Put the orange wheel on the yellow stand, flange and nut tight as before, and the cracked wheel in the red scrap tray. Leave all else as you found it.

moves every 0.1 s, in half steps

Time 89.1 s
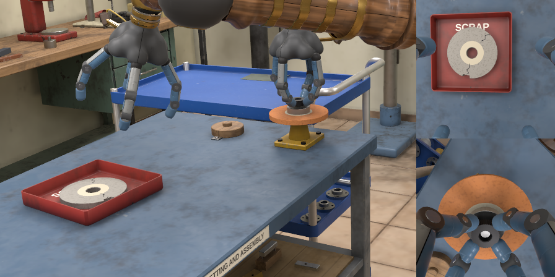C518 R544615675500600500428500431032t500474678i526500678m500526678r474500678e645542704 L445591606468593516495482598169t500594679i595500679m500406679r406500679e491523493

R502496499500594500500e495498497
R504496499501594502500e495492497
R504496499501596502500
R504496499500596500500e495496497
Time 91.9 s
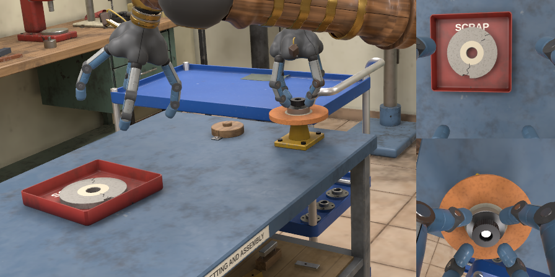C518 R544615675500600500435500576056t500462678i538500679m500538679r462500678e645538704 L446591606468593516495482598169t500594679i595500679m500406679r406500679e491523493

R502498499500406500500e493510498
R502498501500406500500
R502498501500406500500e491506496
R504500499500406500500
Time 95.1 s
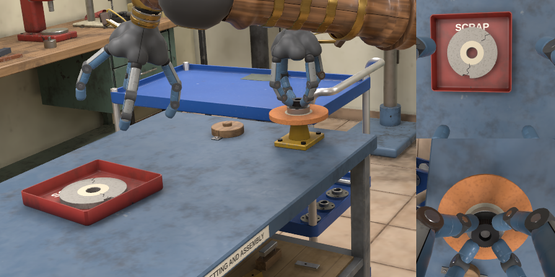C518 R544615675500600500407500463032t500474677i526500678m500526678r474500677e645541704 L446591606468593516495482598169t500594679i595500679m500406679r406500679e491523493

R504498499500594500500
R504498499500594500500e495494497
R504498499500594500500
R504498499500594500500
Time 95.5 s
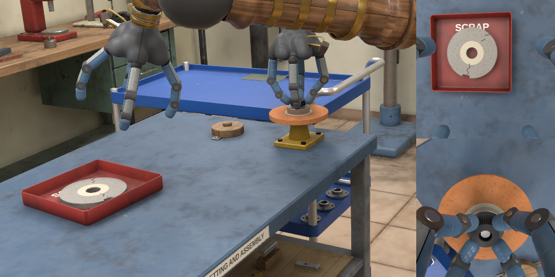C518 R544615675500600500406500533032t500474677i526500678m500526678r474500677e645540704 L445591606468593516495482598169t500594679i595500679m500406679r406500679e491523493

R504498499500596500500e495496497
R504498499500596500500
R504498499500594500500e495494497
R504498499500594500500
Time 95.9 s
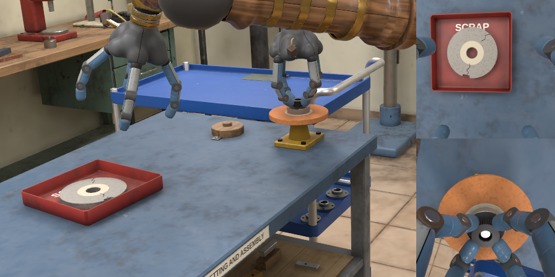C518 R544615675500600500452500588032t500474677i526500678m500526678r474500677e645538704 L445591606468593516495482598169t500594679i595500679m500406679r406500679e491523493

R504498499500594500500e495496497
R504498499500594500500
R504498499500588500500e495496497
R504498499500554500500
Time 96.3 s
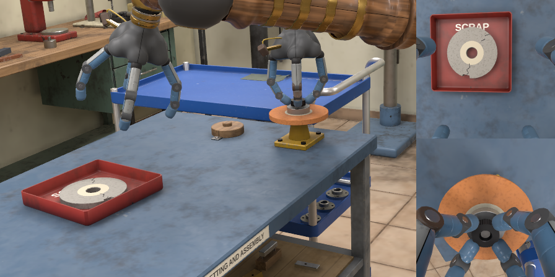C518 R544615675500600500520500598032t500474677i526500678m500526678r474500677e645537704 L445591606468593516495482598169t500594679i595500679m500406679r406500679e491523493

R504498499501518502500t500510496i484502492m499484492
hold
R504498499500500500500
hold
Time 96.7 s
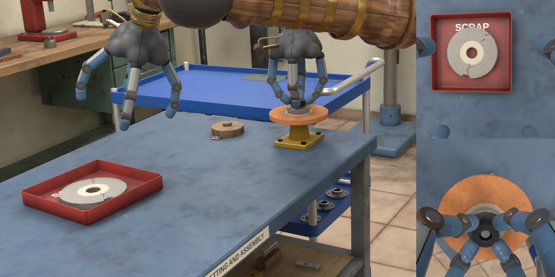C518 R544615675500600500528500596032t500474678i526500678m500526678r474500677e645536704 L446591606468593516495482598169t500594679i595500679m500406679r406500679e491523493

Rt500507496i488501494m499488494r511500495
R504498499500502500500t500502499i496500498m500496498r504500498
R504498499500504500500t500499500i501500500m500501500r499500500
R504498499500504500500t500499500i501500500m500501500r499500500
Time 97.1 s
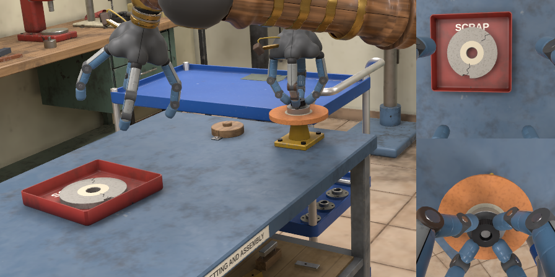C518 R544615675500600500530500595034t500473678i527500678m500527678r473500678e645536704 L445591606468593516495482598169t500594679i595500679m500406679r406500679e491523493

R504498499500498500500t500498500i501500500m500501500r498500500
R502498499500464500500t500498500i502500500m499502500r498500500e498504499
R502500499500426500500t500494500i506500500m499506500r494500500
R502500499500408500500t500491500i510500500m500510500r491500501e496514499
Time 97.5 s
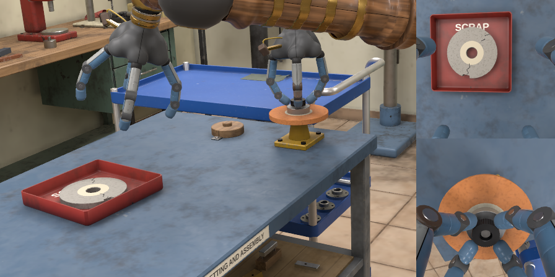C518 R544615675500600500503500600040t500470678i530500678m500530678r470500678e645537704 L446591606468593516495482598169t500594679i595500679m500406679r406500679e491523493

R504498499500404500500r492500501
R504498499500406500500t500495501i506500501r494500501e493508498
R502498499500406500500
R502498499500406500500e493510498
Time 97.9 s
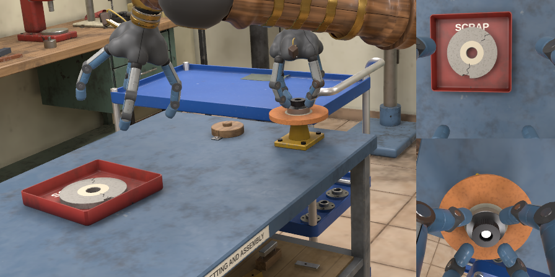C518 R544615675500600500443500582056t500462679i538500679m500538678r462500679e645539704 L446591606468593516495482598169t500594679i595500679m500406679r406500679e491523493

R502500499500406500500e498504499
R502498501500406500500
R504498499500406500500
R504498499500406500500e493508498
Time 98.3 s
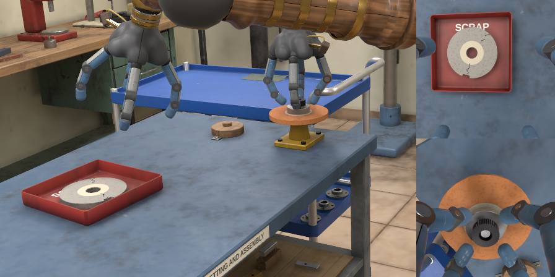C518 R544615675500600500401500515057t500462679i539500679m500538678r462500679e645541704 L445591606468593516495482598169t500594679i595500679m500406679r406500679e491523493

R504498499500406500500
R502498499500406500500e498506499
R502500499500404500500
R502498499500404500500e498506499
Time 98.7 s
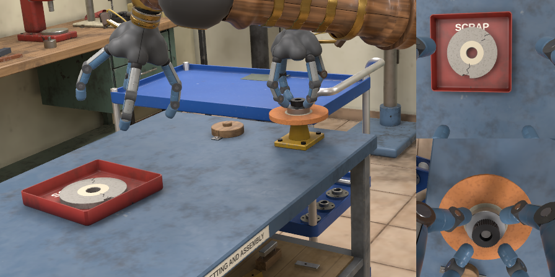C518 R544615675500600500417500445057t500462679i539500679m500538678r462500679e645542704 L446591606468593516495482598169t500594679i595500679m500406679r406500679e491523493

R504498499500406500500
R504498499501406502500e493506498
R502498499501406502500
R502498499500406500500e495502497
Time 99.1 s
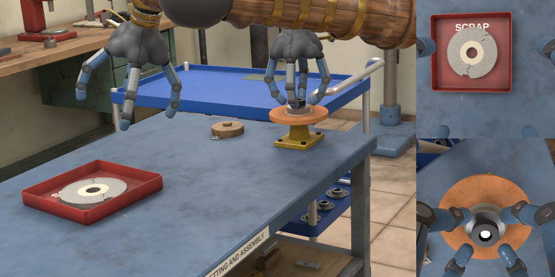C518 R544615675500600500474500403057t500462679i539500679m500538678r462500679e645543704 L446591606468593516495482598169t500594679i595500679m500406679r406500679e491523493

R504498499500406500500
R504498499500406500500t500505500i495500500m500497501r504500500e498506499
R504498499500406500500t500511500i490500500m500491501r510500500
R502498499502412501500t500513500i488500500m500489500r512500500e498504499
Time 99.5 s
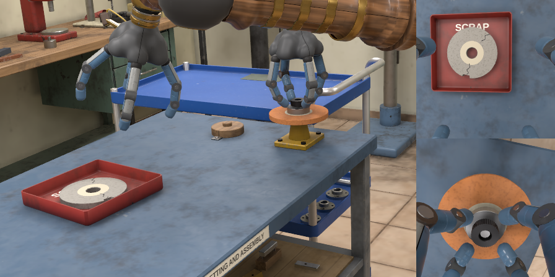C518 R544615675501600499545499410050t500466679i535500679m500536679r465500679e645544704 L445591606468593516495482598169t500594679i595500679m500406679r406500679e492523493

R502500499501444502500t500506500i494500500m500489500r511500500
R504498501500478500500t500504500i494500500r506500500
R504498499500494500500t500504498i496500498m500497498r503500498
R502498499500502500500t500509496i490500495m500492495r509500495
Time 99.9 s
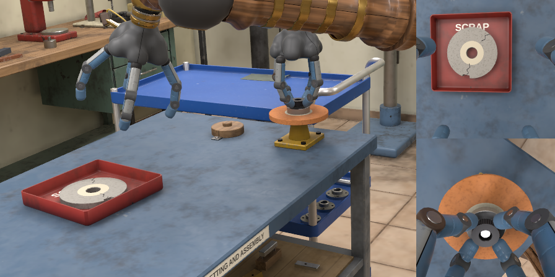C518 R544615675500600500567500426035t500473680i528500679m500527680r473500680e645544704 L445591606468593516495482598169t500594679i595500679m500406679r406500679e492523493

R504498499500538500500t500510495i489500494m500490494r511500494
R504498499500576500500t500507497i492500496m500492496r508500496e498496499
R504498499500592500500t500509496i490500495m500490495r511500495
R504496499500594500500t500510494i487500493m500487493r513499493e495494497
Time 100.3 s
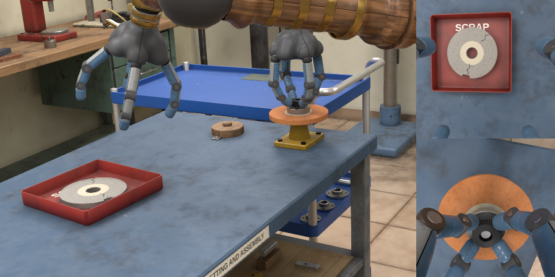C518 R544615675500600500526500403033t500474679i526500678m500527678r473500678e645543704 L445591606468593516495482598169t500594679i595500679m500406679r406500679e491523493

R504496499500596500500t500512494i485500492m500484492r516499492
R504496499500596500500
R504496499500594500500e491498496
R504496499500594500500
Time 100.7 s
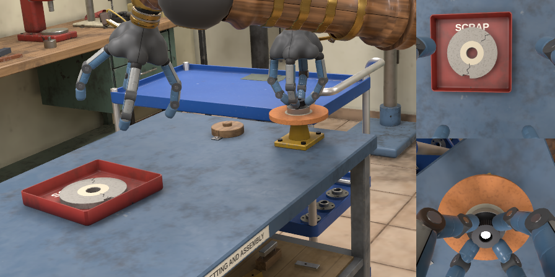C518 R544615675500600500455500411032t500475678i526500678m500527678r474500678e645543704 L445591606468593516495482598169t500594679i595500679m500406679r406500679e491523493

R502496499500594500500e495496497
R502496499500594500500
R502496499500596500500e495496497
R502496499500596500500
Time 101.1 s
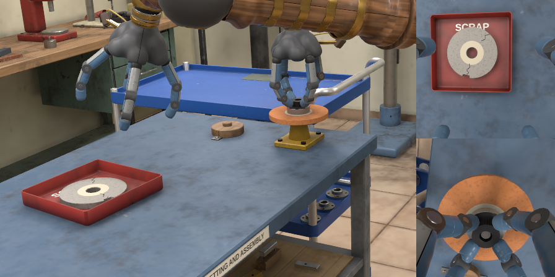C518 R544615675500600500407500463032t500474679i526500678m500527678r474500678e645542704 L445591606468593516495482598169t500594679i595500679m500406679r406500679e491523493

R502496499500594500500e493494496
R504496499501594502500
R504496499501594502500e498496499
R502496499500594500500
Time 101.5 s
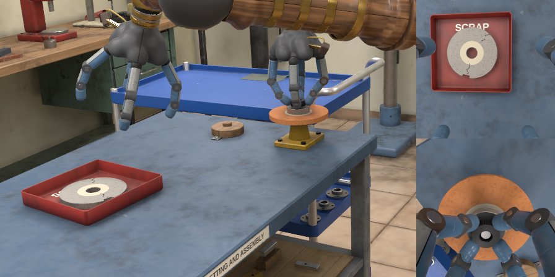C518 R544615675500600500406500533032t500474679i526500678m501526678r474500678e645540704 L445591606468593516495482598169t500594679i595500679m500406679r406500679e492523493

R502496499500596500500e495496497
R502496499501596502500e495492497
R502496499501594502500
R502496499498594501500e495496497
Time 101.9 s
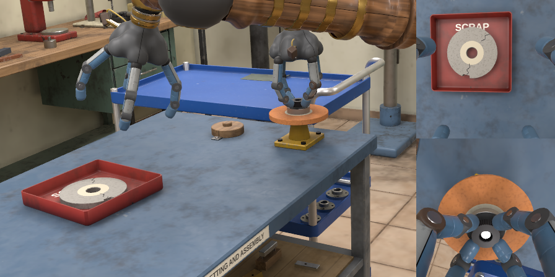C518 R544615675500600501452500588032t500474679i526500678m501526678r474500678e645539704 L446591606468593516495482598169t500594679i595500679m500406679r406500679e491523493

R502496499498594501500
R504496499501594502500i485501493m498485493r515498492e495492497
R504496499501588502500
R504496499500554500500
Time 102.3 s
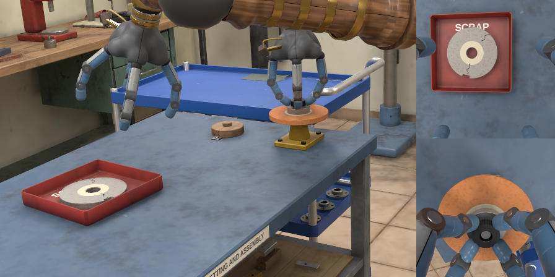C518 R544616675500600500520500598032t500474679i526500678m500527678r474500678e645537704 L445591606468593516495482598169t500594679i595500679m500406679r406500679e491523493

R504496499500518500500
Rt500510495i488500495m500488494r513499494
R504496499500500500500t500508496i491500496m500490495r510499495
Rt500506497i493500497m500492496r508499496
R502496499500502500500t500502499i497500499m500497499r503500499
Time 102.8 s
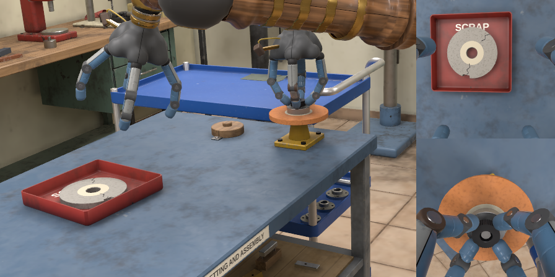C518 R544615675500600500528500596033t500474679i527500678m500527678r474500678e645537704 L445591606468593516495482598169t500594679i595500679m500406679r406500679e491523493

R502496499500504500500t500499500i500500499m499500500r499500500
R504496499500506500500t500499500i501500500m500501500
R504496499500498500500t500498500i502500500m500502500r499500500
R504498499500462500500t500498500i502500500m500502500r498500500e498500499
